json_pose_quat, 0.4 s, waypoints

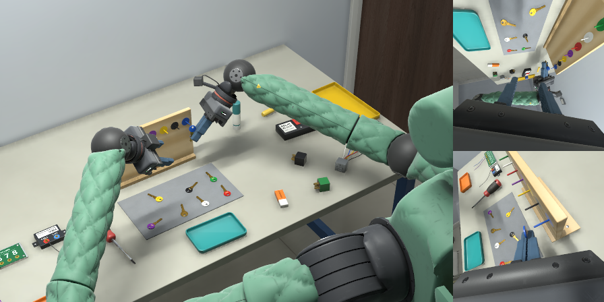R 915 239 912, -9 68 -73, 98 -5 -18, 1. L 746 375 1020, 43 -66 -61, 89 18 43, 44. Camera -673 714 2188, 73 -26 -63, -35 -94 -2
{"right": {"position": [0.915, 0.239, 0.912], "rotation": [0.307, -0.696, -0.617, -0.204], "gripper": 0.001}, "left": {"position": [0.746, 0.375, 1.020], "rotation": [0.430, 0.634, 0.636, -0.094], "gripper": 0.044}}

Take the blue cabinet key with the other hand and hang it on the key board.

{"right": {"position": [0.920, 0.241, 0.912], "rotation": [0.305, -0.697, -0.616, -0.205], "gripper": 0.000}, "left": {"position": [0.746, 0.375, 1.021]}}
